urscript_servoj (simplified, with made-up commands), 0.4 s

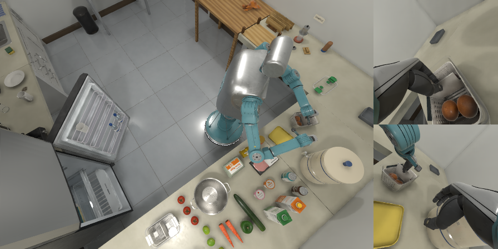R joints 38 48 -22 115 56 -71 7, 520 -244 824, 12 7 -99, 86 49 14, 49, tips 15 15 124, 21 79 125, 4 79 125. L joints 69 -4 -80 60 17 -92 96, 593 23 707, 7 9 -99, -83 -55 -11, 0, tips 15 -40 124, 16 -52 125, 6 -45 63. Torso joints 299. Base. Camera -114 -768 1974, -17 32 -93, 95 31 -6
right: servoj([0.6549, 0.8363, -0.3908, 2.0019, 0.9714, -1.2462, 0.1210])
right: rq_move(125)
right: set_thumb([0.015, 0.015, 0.124])
right: set_index([0.021, 0.079, 0.125])
right: set_middle([0.004, 0.079, 0.125])
left: servoj([1.2115, -0.0618, -1.3928, 1.0470, 0.2984, -1.6138, 1.6771])
left: rq_move(255)
left: set_thumb([0.015, -0.040, 0.124])
left: set_index([0.016, -0.052, 0.125])
left: set_middle([0.006, -0.045, 0.063])
set_torso([0.299])
set_base([0.000, 0.000, 0.0000])

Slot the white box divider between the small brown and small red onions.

right: servoj([0.6531, 0.8358, -0.3913, 2.0007, 0.9707, -1.2445, 0.1201])
right: set_thumb([0.015, 0.014, 0.124])
right: set_index([0.021, 0.078, 0.125])
left: servoj([1.2053, -0.0654, -1.3923, 1.0357, 0.2927, -1.6036, 1.6767])
left: rq_move(254)
left: set_thumb([0.016, -0.052, 0.119])
left: set_index([0.019, -0.040, 0.120])
